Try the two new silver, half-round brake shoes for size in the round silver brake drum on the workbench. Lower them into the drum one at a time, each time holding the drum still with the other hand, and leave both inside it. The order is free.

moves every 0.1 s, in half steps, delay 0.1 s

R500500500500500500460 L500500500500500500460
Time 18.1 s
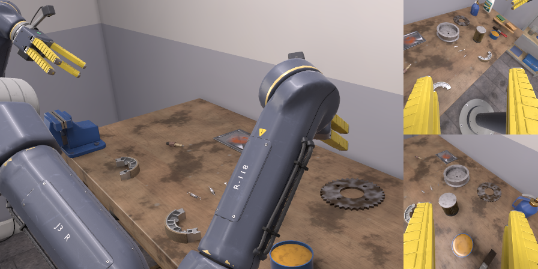C523 R536590447515558580597506478110e478615360 L407573549574557466483467407110e313602601

R496504511500498500460 L511496501499498502460
R491510529499494502460 L530490503497496505460
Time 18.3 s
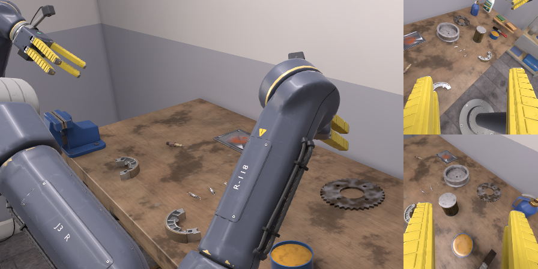C523 R536590447514558580597506478110e478615360 L407573549574557466483467407110e313602601

R481518554496488503500 L559492505494494510500
R472522574496484507460 L583496507492490514500
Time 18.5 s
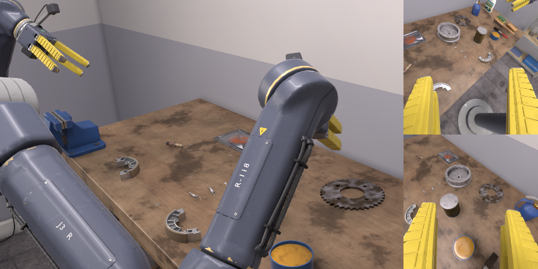C523 R535591451512559580598507481096e479615361 L411572550573559466486465408108e316601601

R462526589495482509460 L601508508491486516460
R452530599493482512500 L613520511491484516460
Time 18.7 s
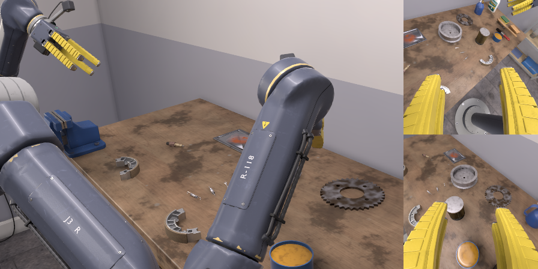C523 R532594459505560580599509487070e482613363 L421572551571562467491461408085e324598602

R442530603491484516500e546486544 L618532511490484517466
R437530605490486522500e549486552 L619542512488482516500
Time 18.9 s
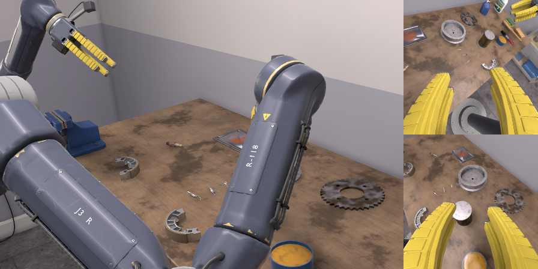C523 R526597470498563578599513493051e486612366 L432575552569565468498458409058e334595601

R433528600486492524500e549482555 L618548511491482516500
R427528594483496527500e550480558 L613554511492482514500
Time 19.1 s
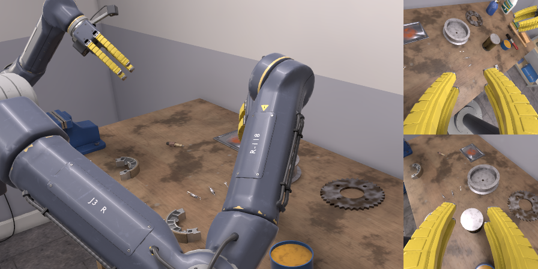C523 R520600480489566575598521496051e491610372 L445579553566568469506454412046e344595599

R418530589478502531500e550484567 L613556511492482514500
R413534582473508535500e546492578 L610560511492482514500
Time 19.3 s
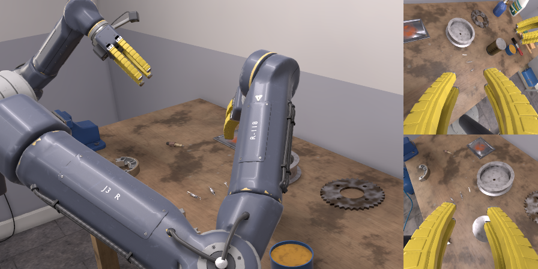C523 R512603490482570570595529495051e496607377 L456585554564571471514452413046e352595596

R413536570469516535500e539502586 L609564510495482513500
R415536558464522535500e533510589 L606566511495482513500
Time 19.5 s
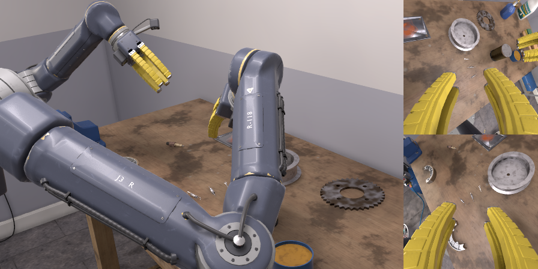C523 R503607498476574563591540488051e501606385 L468591555561574472522450416046e360595593

R421536543461528533500e523514586 L607570509494484510500
R428536531458532529500 L604572510494484510500
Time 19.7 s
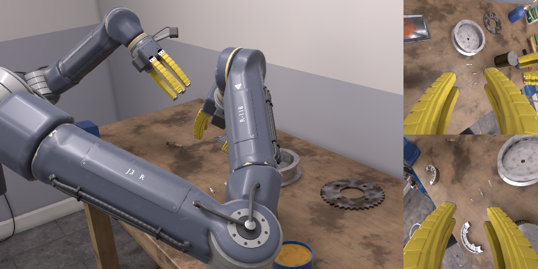C523 R494611503472579554584548474051e505607394 L479598556559576474529450418046e368595588

R437536518459536525500 L600578510496484511500
R446536506461538521500 L597580511497484510500
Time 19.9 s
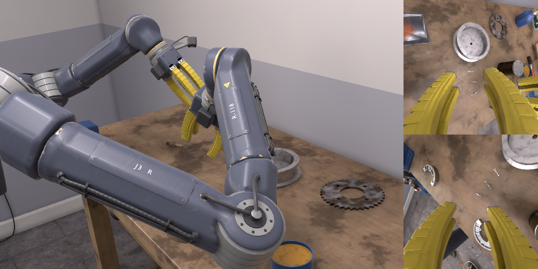C523 R487614506470584546575550457051e507608403 L489606557557578475535449421046e376596583

R455536498462542518500 L594586509498486508500
R461534492462542515500 L587592508499488506500e565496438
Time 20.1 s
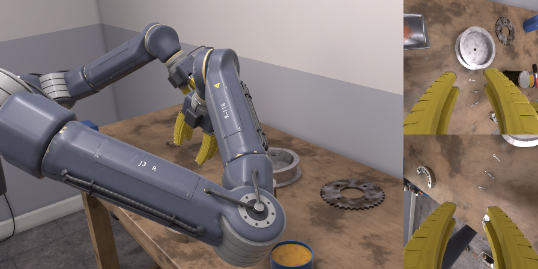C523 R482618506470587538564548440051e507609408 L499614558555580476541450424045e384595577

R468534484462544511500 L575590505e555496443
R472534480461546508500 L561588506500496500500e542498453
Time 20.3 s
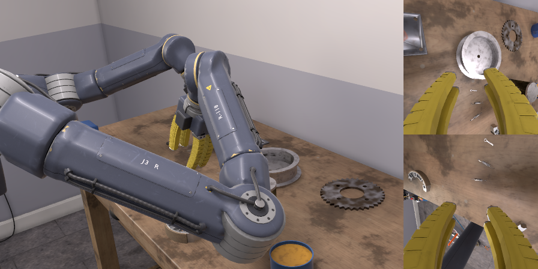C523 R478622505470591530551542425051e508610412 L508624559553582477545450426045e391595570

R476532473463546505500 L538576505e528506463
R480532470466546504500 L520558505
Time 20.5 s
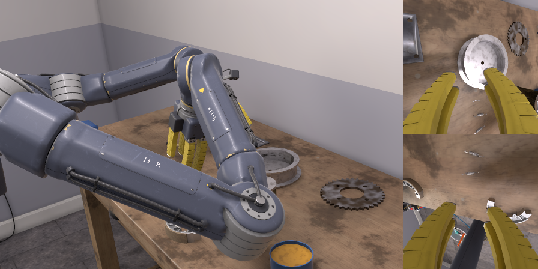C523 R475625503473594522536531412051e508611415 L513632559553582477545450426045e396594565

R486530464465548501500e508484498 L508536502
R488530459466550499500e515468490 L504516500501498498500
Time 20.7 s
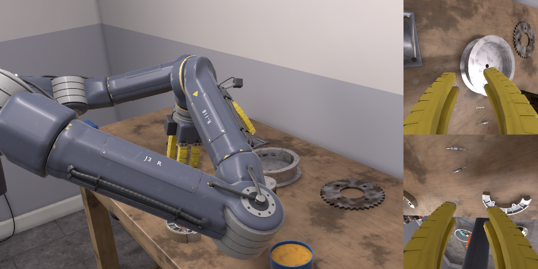C523 R473629500475596515521521404051e508611416 L515638559553582477545450426046e398595562

R495528456468550496500e518462485 L502504501
R497528452469550494500e513468484
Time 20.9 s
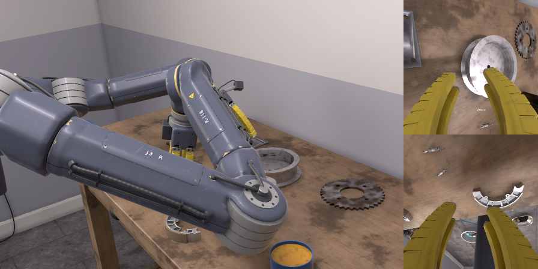C523 R473632495478597508503509400051e509608415 L515639559554581478545450426046e398596561

R499528449468550491500e512466484
R503526445469550490500e513464480
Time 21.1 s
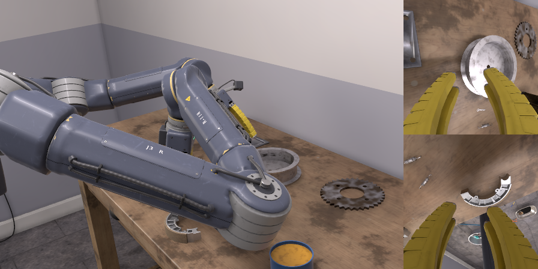C523 R472635490481598501485498401051e510605413 L515639559554581478546450426046e398596561

R503522445472548489500e510466478
R505518446476542489500e508468477
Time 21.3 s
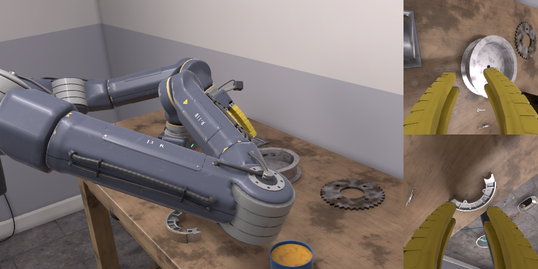C523 R473637484485599493467488406051e512601411 L515639559554581478546450426046e398596561

R505514455480534491500e506474481
R503510465485524494500e506478485
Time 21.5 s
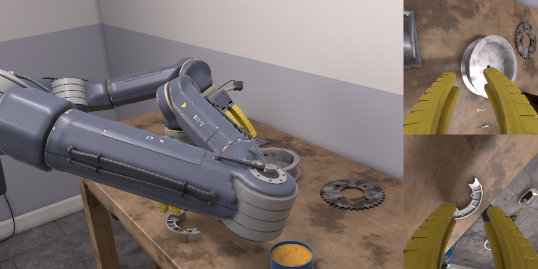C523 R473639479487598487454483413051e513598409 L515639559554581478546450426046e398596561

R502506480491514495500e502486492
R500502491e502494497
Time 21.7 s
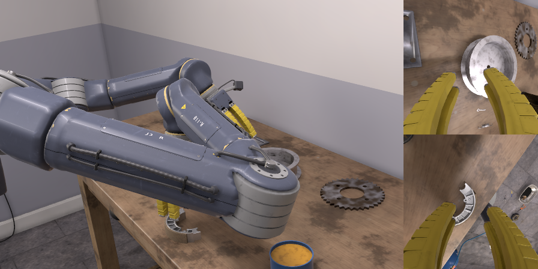C523 R473640476488598483447480418051e513596407 L515639559554581478546450426046e398596561

Re500498500
hold
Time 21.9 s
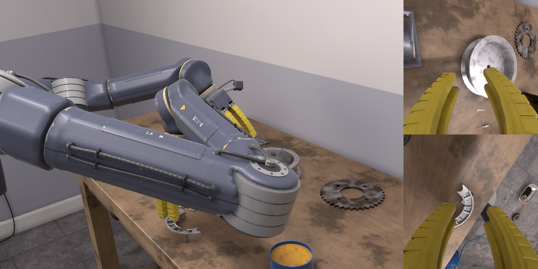C523 R473640475489598483445480419051e513595407 L515639559554581478546450426046e398596561

hold
R500508500 L505506498
R497520501500502500500 L512514495
